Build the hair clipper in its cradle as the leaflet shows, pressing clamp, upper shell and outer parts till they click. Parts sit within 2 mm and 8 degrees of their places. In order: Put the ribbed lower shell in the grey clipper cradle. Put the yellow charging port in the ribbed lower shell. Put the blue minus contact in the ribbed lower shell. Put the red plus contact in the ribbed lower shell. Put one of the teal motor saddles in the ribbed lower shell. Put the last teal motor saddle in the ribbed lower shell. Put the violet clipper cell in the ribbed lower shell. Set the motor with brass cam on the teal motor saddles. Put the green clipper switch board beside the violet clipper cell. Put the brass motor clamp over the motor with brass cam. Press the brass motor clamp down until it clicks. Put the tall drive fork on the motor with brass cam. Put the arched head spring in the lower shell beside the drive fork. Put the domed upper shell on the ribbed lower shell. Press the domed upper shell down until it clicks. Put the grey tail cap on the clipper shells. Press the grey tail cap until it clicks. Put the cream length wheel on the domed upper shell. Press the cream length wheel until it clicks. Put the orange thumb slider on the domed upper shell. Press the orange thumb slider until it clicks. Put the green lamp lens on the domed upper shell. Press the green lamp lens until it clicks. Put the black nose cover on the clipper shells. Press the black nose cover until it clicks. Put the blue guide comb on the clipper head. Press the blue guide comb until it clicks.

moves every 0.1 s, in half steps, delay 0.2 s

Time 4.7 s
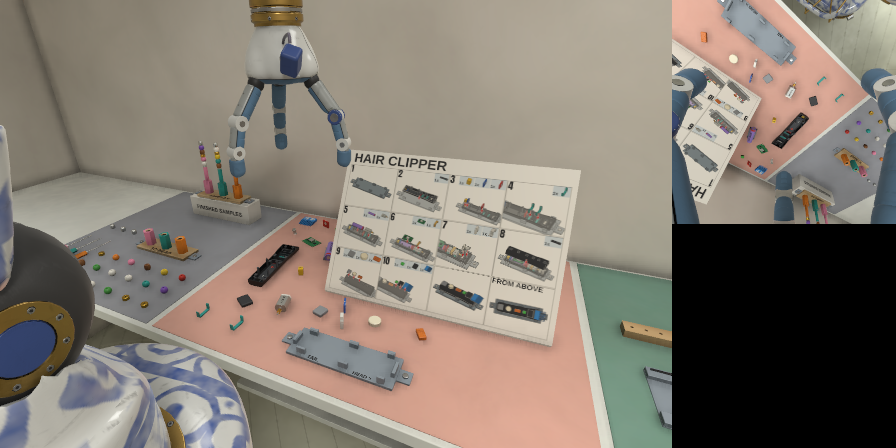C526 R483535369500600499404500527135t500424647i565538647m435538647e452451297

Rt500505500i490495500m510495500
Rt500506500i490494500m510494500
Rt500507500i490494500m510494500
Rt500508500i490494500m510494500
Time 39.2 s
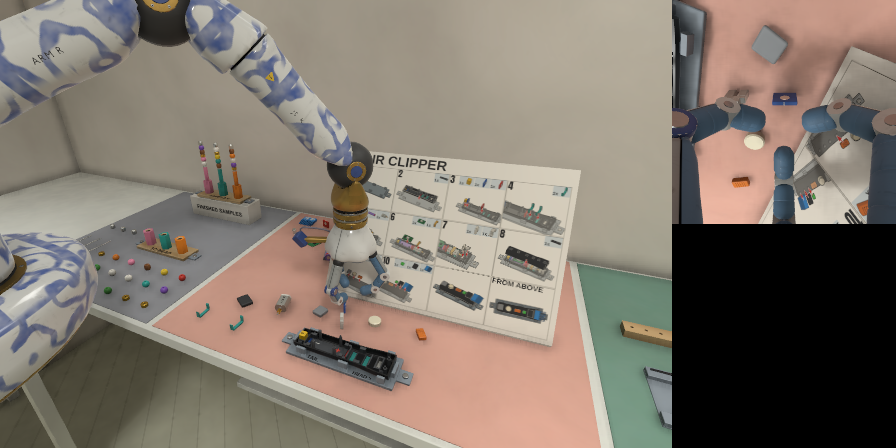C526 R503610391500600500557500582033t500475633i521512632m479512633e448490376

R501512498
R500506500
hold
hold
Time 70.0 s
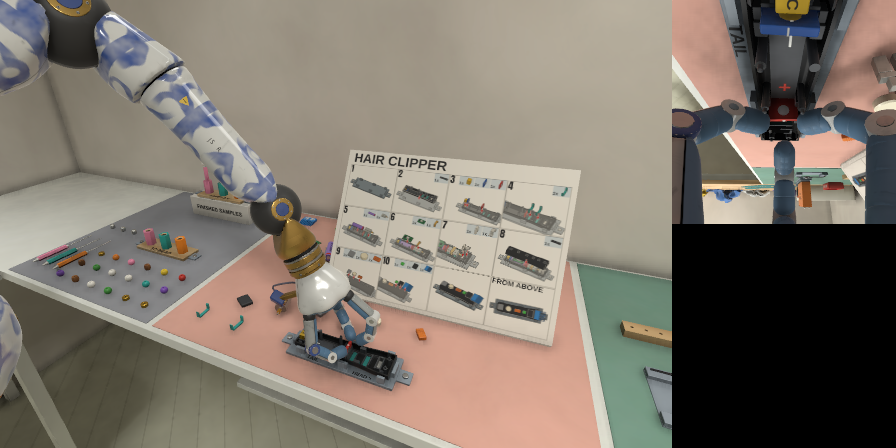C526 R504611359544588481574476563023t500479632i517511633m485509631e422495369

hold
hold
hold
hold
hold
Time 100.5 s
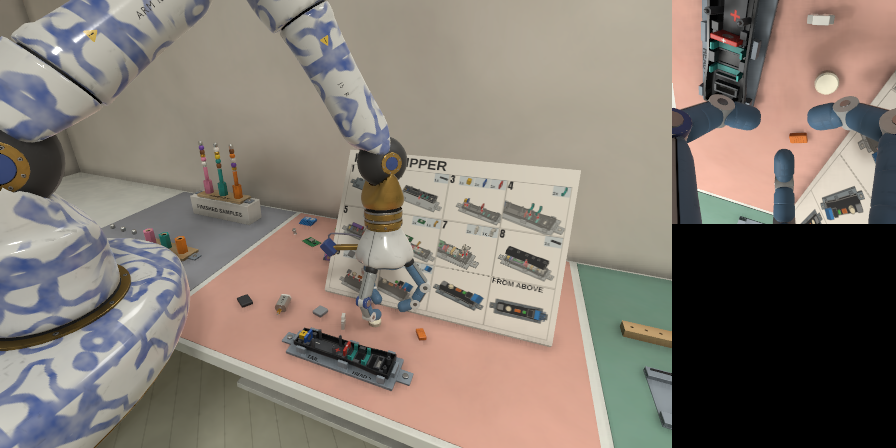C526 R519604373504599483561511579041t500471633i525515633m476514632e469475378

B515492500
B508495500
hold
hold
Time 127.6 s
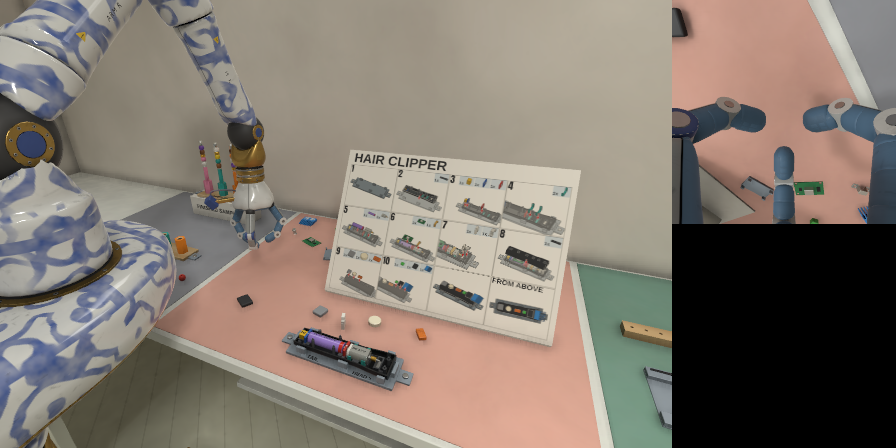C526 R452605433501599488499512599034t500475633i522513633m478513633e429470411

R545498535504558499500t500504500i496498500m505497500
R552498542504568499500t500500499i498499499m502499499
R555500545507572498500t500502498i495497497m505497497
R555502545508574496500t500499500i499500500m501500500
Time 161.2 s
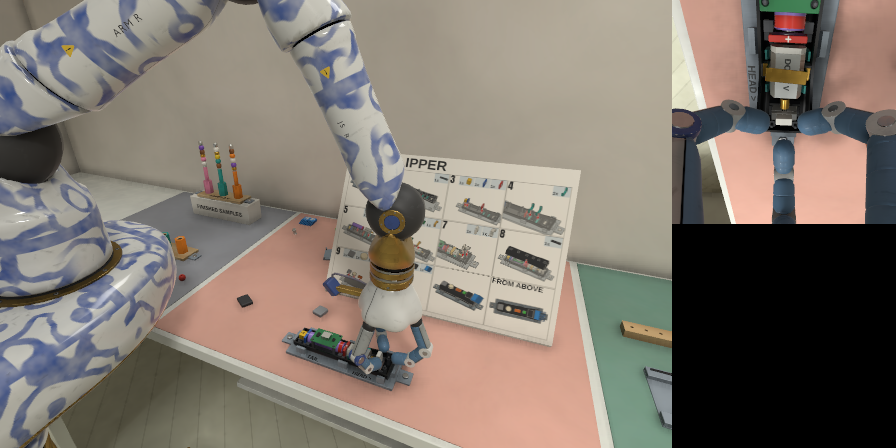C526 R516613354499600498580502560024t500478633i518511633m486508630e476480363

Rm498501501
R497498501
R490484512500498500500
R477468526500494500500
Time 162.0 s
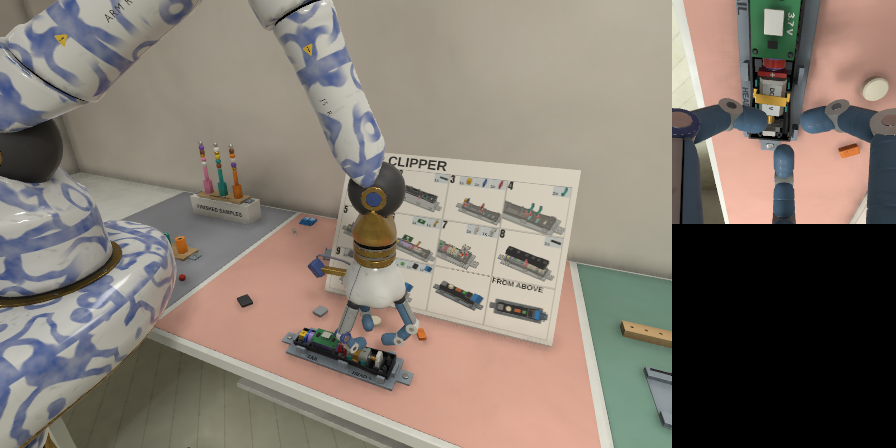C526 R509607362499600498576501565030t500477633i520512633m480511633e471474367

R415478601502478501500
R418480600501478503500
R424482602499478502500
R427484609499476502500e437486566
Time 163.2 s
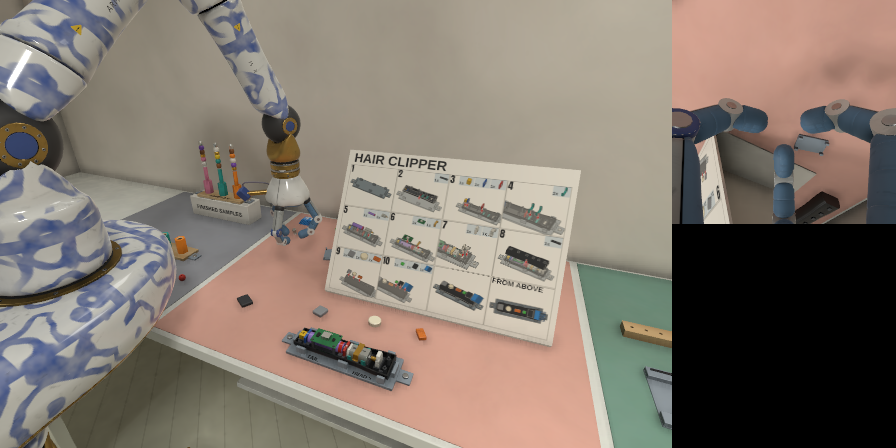C526 R472600433500600499533501594030t500477633i520512633m480511633e438467404

R493516626503492499500
R493520620
R494520603503498499500
R497522581
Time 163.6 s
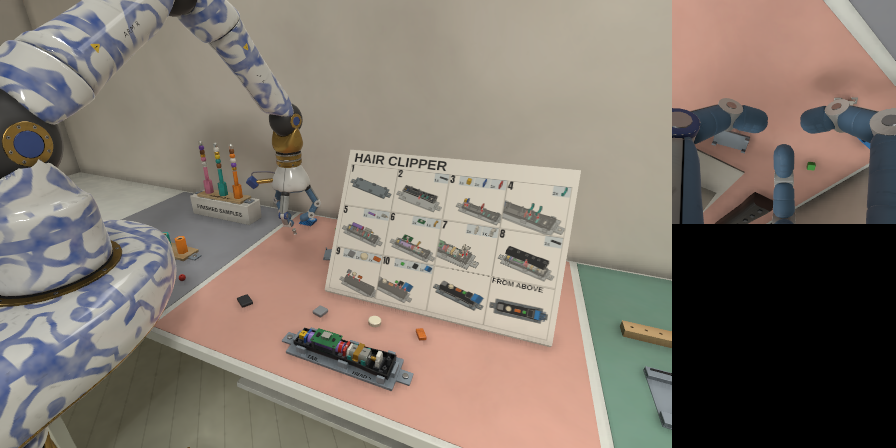C526 R470603460500600499525501597030t500477633i520512633m480511633e435479416

R500524552
R501524530
R500516513
hold
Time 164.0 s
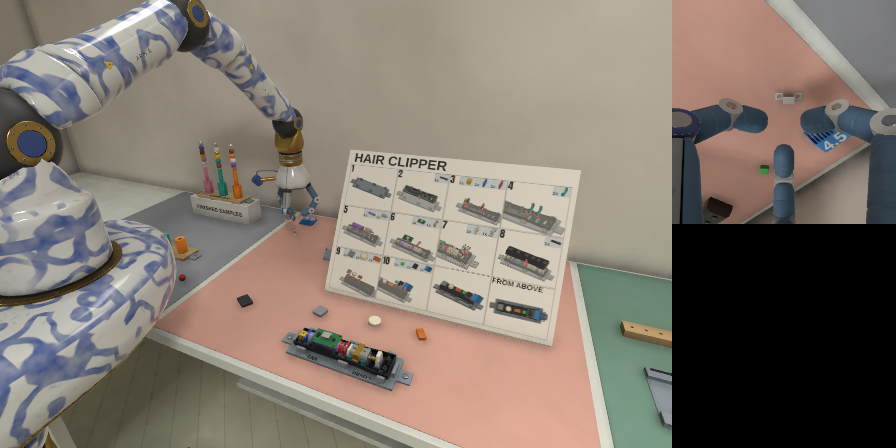C526 R469608475501600499524501597030t500477633i520512633m480511633e434492424

R501500498502500501500
hold
R503502499t500503500i498498500m502499500
R503514499t500502499i498499499m502499499
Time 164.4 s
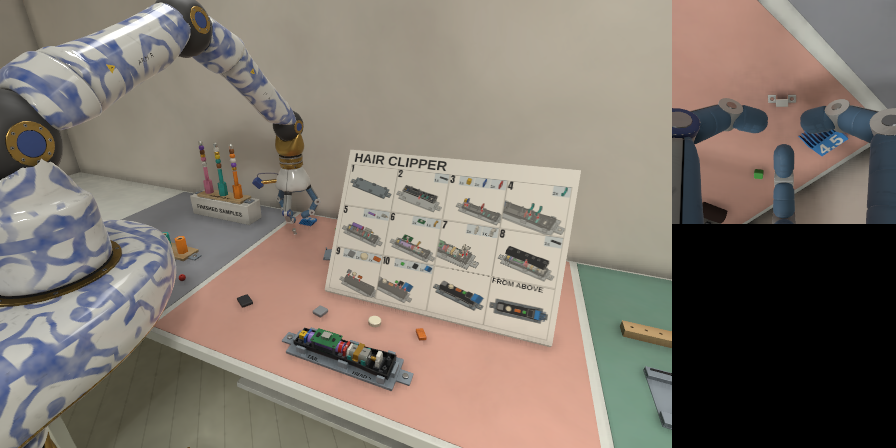C526 R469609476500600500524500597030t500477633i520512633m480511633e434494425

R503528497502498501500t500504498i495497497m505497497
R501534496t500501500i499500500m501500500
R501530498t500502499i497498498m503498498
R500520500t500500501i500500502m500500502
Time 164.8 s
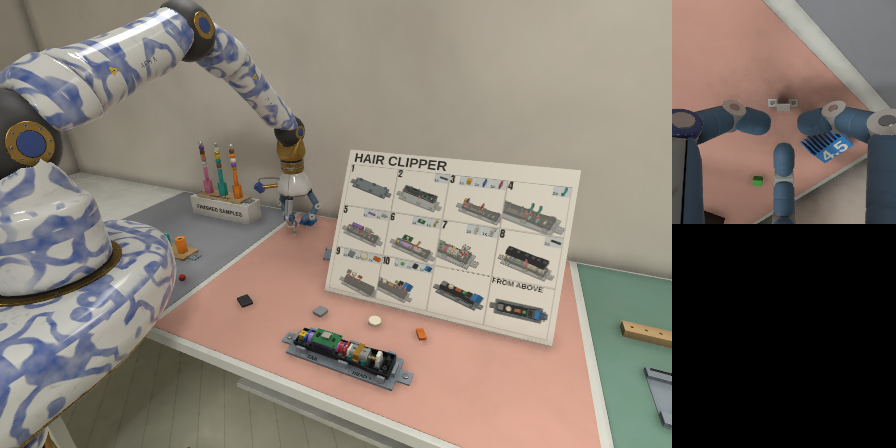C526 R470613476500600501523499597023t500480632i517510631m483510631e435496425

R500514500t500501500i498499500m501499500
Rt500504498i495497497m505497497
Rt500501500i499499500m501499500
Rt500503499i496498498m504498498
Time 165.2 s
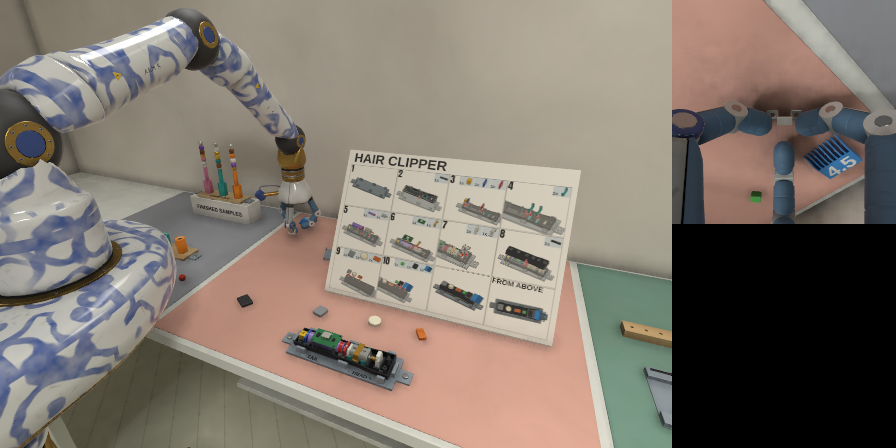C526 R470617476500600501523499597022t500481632i516509632m484509632e436499426

Rt500499502i503502503m497502503
R500500500t500501501i500500502m500500502
Rt500504501i498499502m502499502
hold
Rt500505500i496497500m504498500
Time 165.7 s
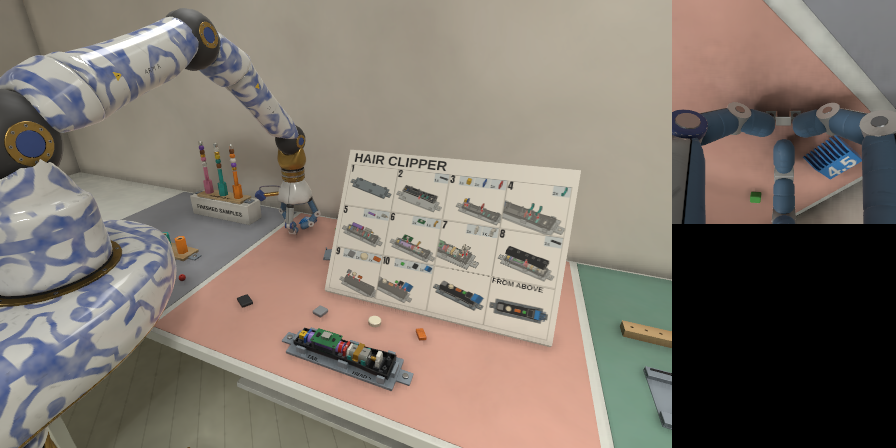C526 R470618476500600501523499597017t500483632i514508632m486508632e436499426

Rt500499500i500499499m504497500
Rm504497500
Rm504497500
Rm505498500
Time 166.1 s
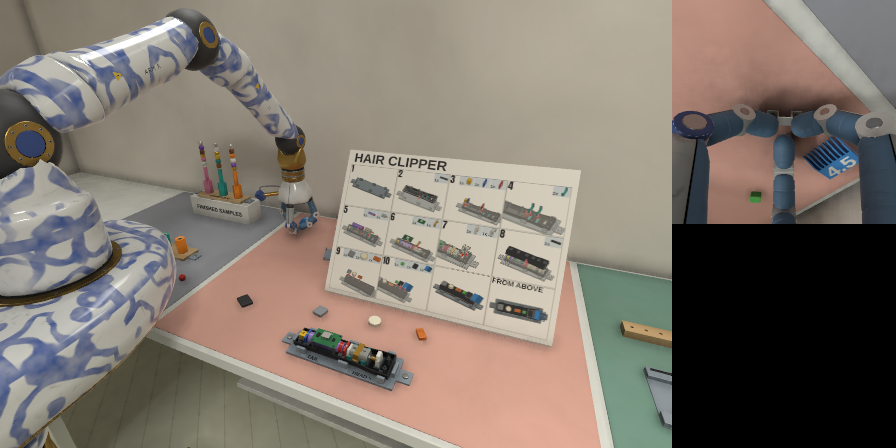C526 R470618476500600501523499597011t500486633i512508634m490506633e436499426

Rt500501500m503499500
Rt500503499i497498499m502499498
R500498500t500504498i496497498m502499497
R500494500i495497497
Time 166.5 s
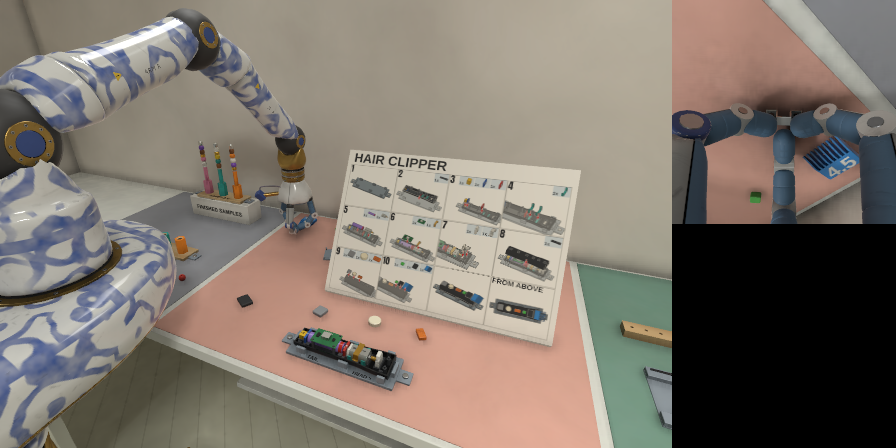C526 R470618476500600501523499597008t500485633i513507632m495503633e436499426

R501488496
R501474484500502500500
R501462465499504502500i498495498
R500458433499506502500
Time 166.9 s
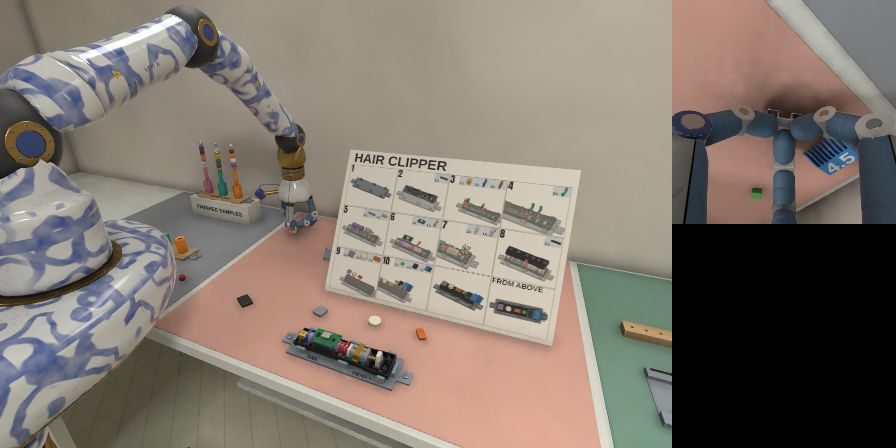C526 R470616475500600501523499597006t500486633i511509632m496502630e436498426

R502460402498510499500
R502462381498514499500
R503466371498516499500
R508472370499518502500e507434444
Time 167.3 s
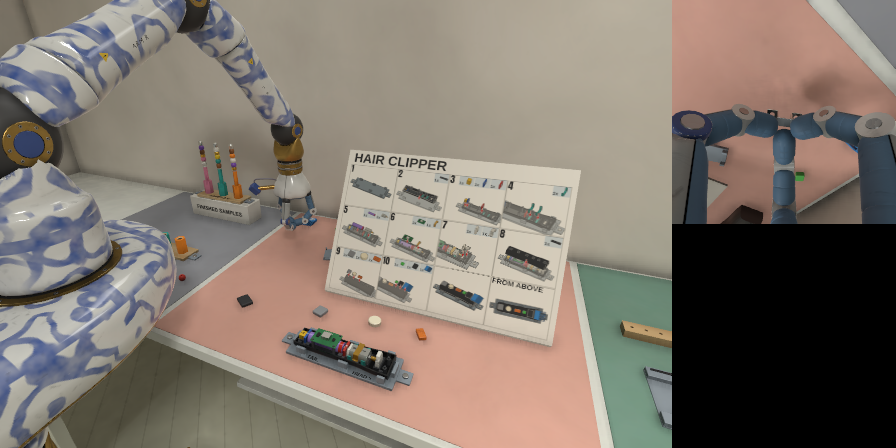C526 R470607459500600501529499596006t500486633i511508633m496502630e436485419

R511474367497522501500e512442441
R515478366497524501500e520450437
R522484366497526501500
R533490370497526501500
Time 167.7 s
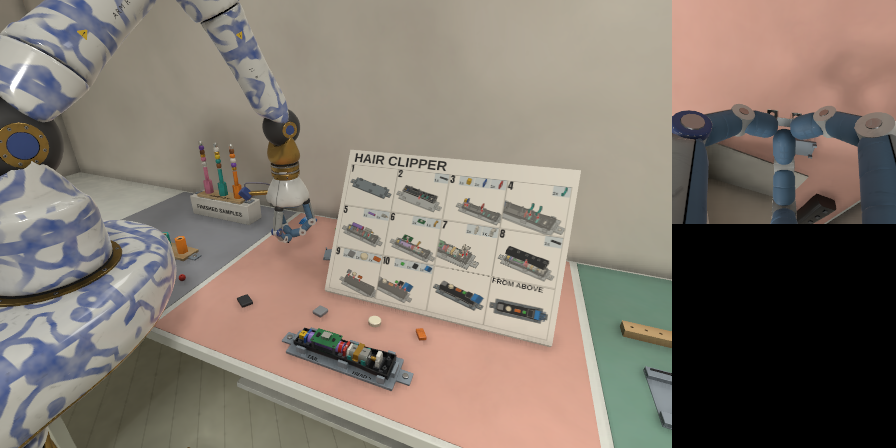C526 R471601432500600501543499590006t500486633i511508633m496502630e438470406

R542494375498526499500
R553500378498524499500
R565504382497524501500
R574508385497522501500
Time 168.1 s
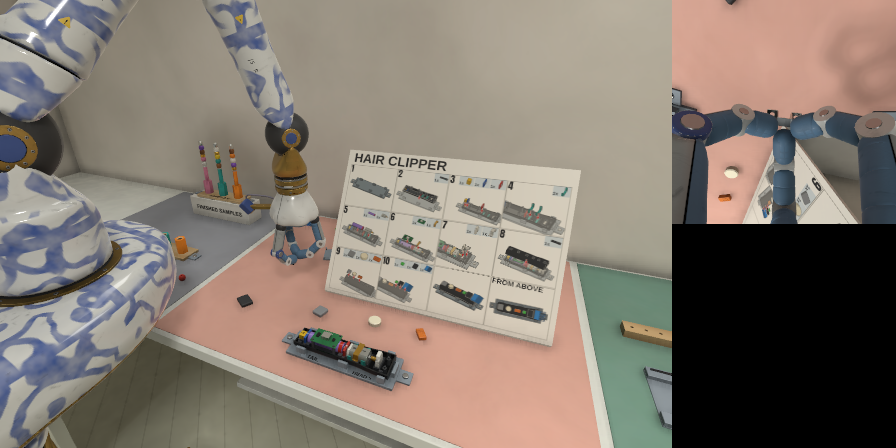C526 R477599407500600501557499582006t500486633i511508633m496502630e446463392

R578510393500520500500
R583510396500518500500
R583512398498518499500i498494497
R582512402499518497500
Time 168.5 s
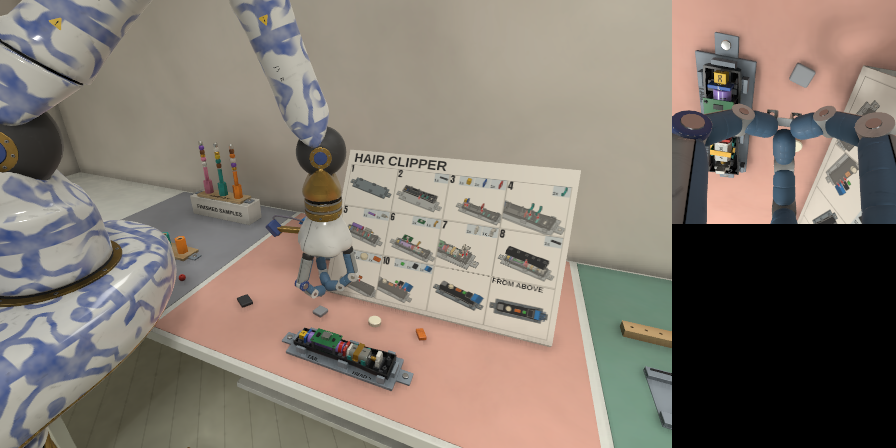C526 R495601380500600501571499570006t500486633i511508633m496502630e458464378

R578514407499518497500
R570518417498514499500
R556524436500512500500
R533530462
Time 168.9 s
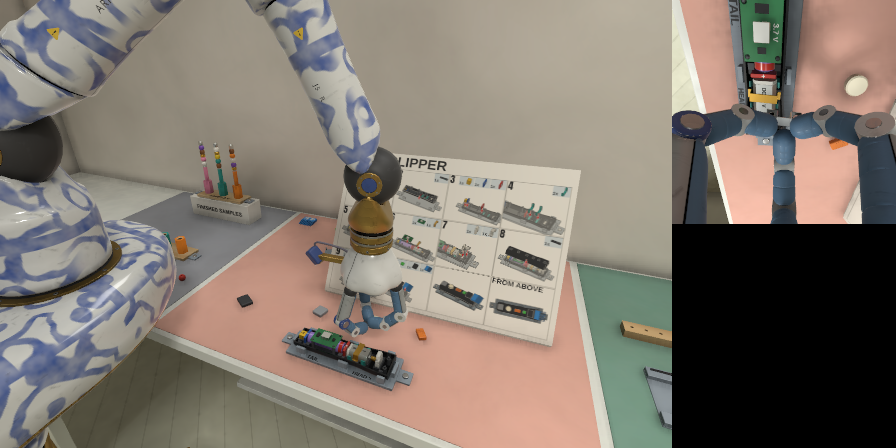C526 R512604360500600501580500561006t500485633i511508633m496502630e468471366

R513532485
R503522497499500497500
hold
hold
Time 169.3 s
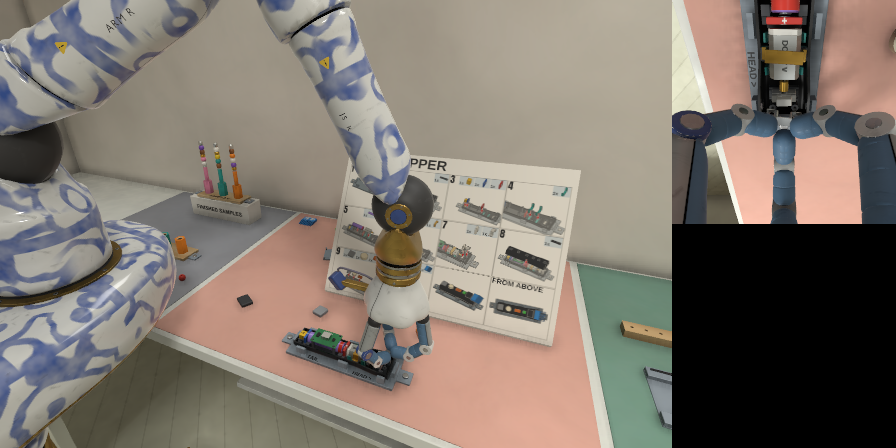C526 R518610353500600501582500557006t500485633i511508633m496502630e475478361

hold
R499500502497488497500
R499502504495478496500
R499504504497482497500
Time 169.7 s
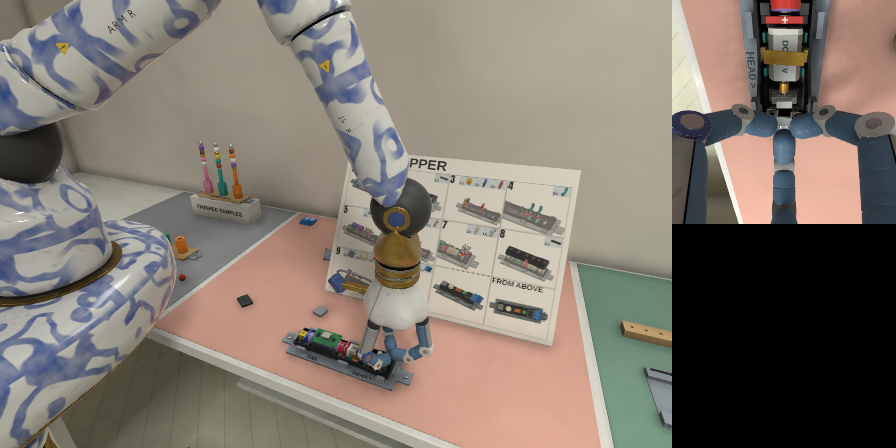C526 R518611353500600501582499557006t500485633i511508633m496502630e475479361

hold
R500504500
R500504500
R500506500
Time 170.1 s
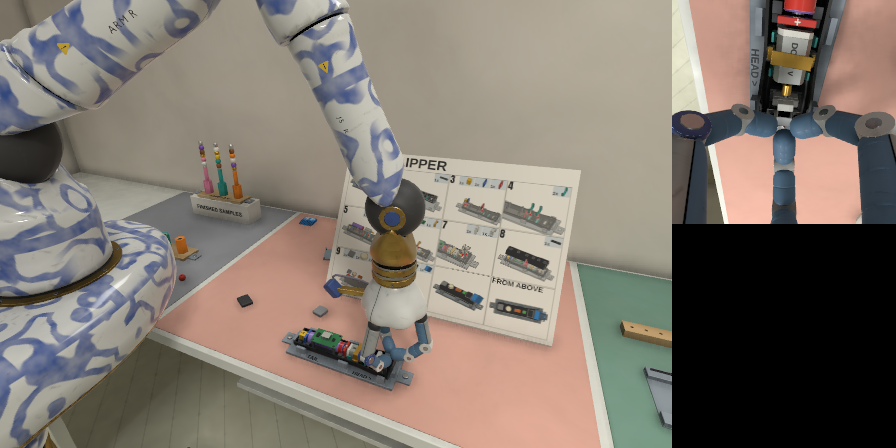C526 R518611353503600498575499566006t500485633i511508633m496502630e475479362

R500506500
R500504500
hold
hold
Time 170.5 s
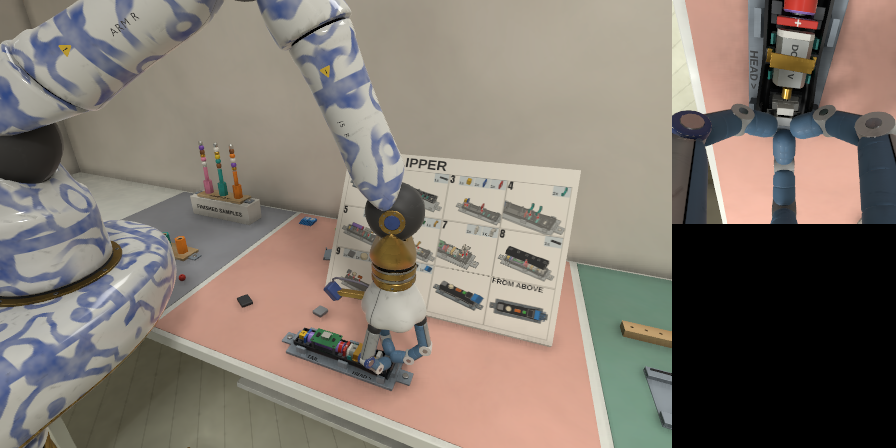C526 R518613353502600498575499566006t500485633i511508633m496502630e476479361

Rt500503498i498496498
Rt500501499i499499499
Rt500499500i501500500
Rt500498500i501501500m499501500
Rt500497500i502501500m498501500
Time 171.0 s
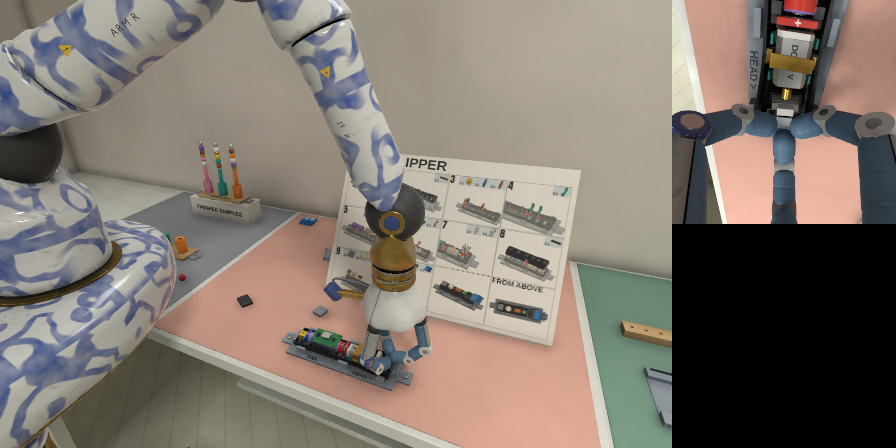C526 R518613353503600498575499566006t500485633i511508633m496502630e476480361

Rt500495500i505503500m490505501
Rt500498500i504501500m489506502
hold
Rm495503502
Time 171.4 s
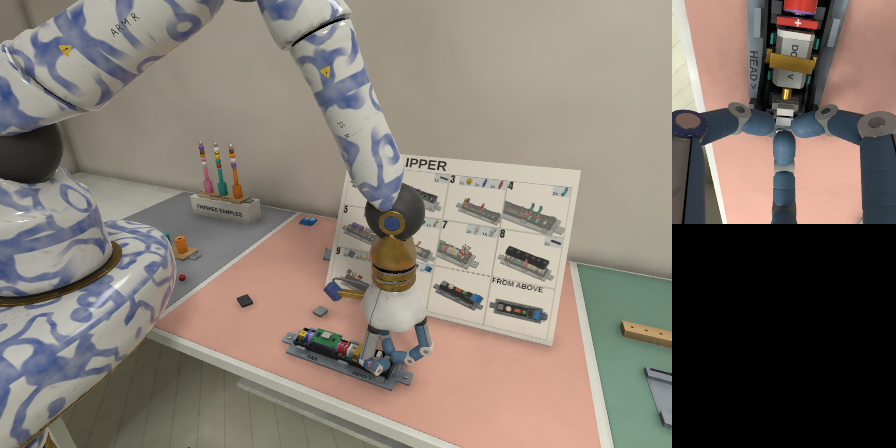C526 R518613353503600498575499566012t500482633i513509633m494504630e476480361

hold
R500496500
R500486500
R500474500
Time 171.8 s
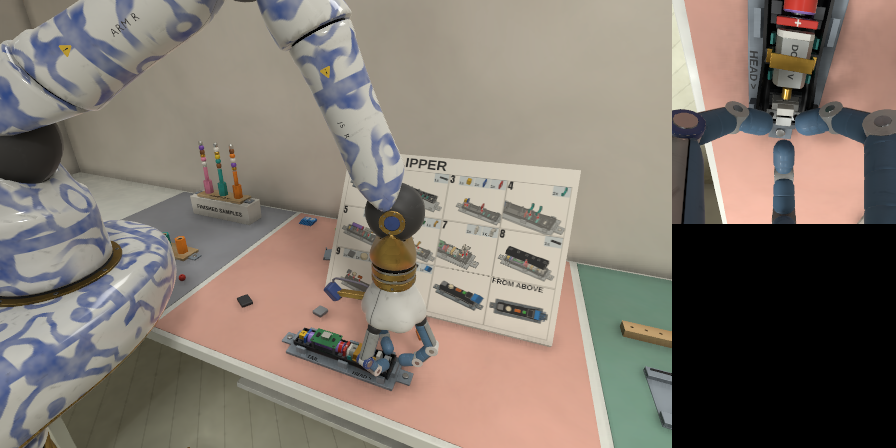C526 R518613353503600498575499566020t500481633i516509633m485509632e476480361

R500472500
R500476500e488486513
Re494494513
R499496502
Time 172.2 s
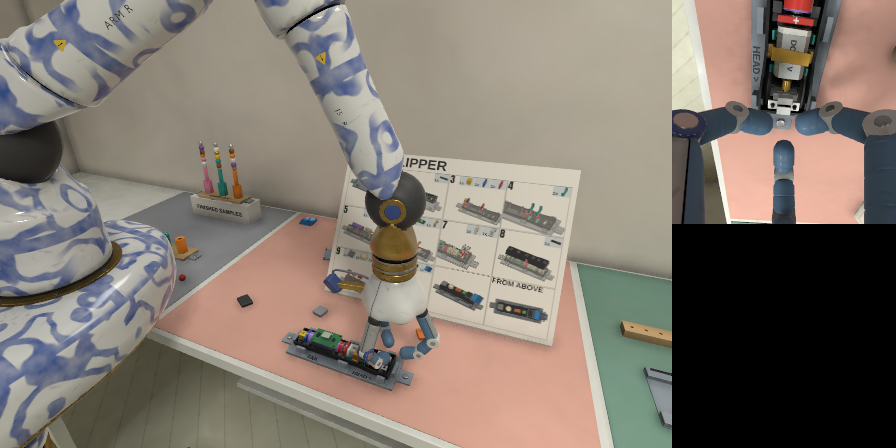C526 R518609353503600498575499566021t500481633i516509633m485509633e474476362

hold
hold
R493492517497492501500t500495500i504502500m495503500
R487484536495482503500t500489500i509505500m490506500
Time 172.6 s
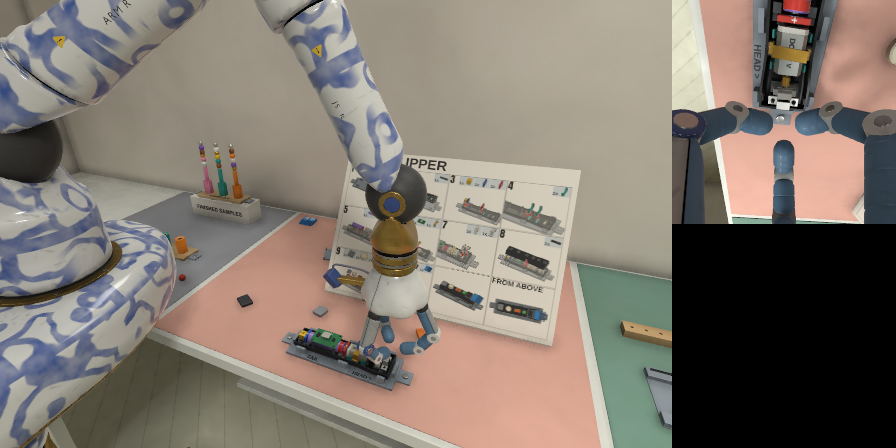C526 R518607353503600498575499566021t500481633i516509633m485509633e473476363

R481482555494474505500t500487501i511507501m488507501
R475486565494468506500
R476492564494468506500t500496500
R477496558494472506500
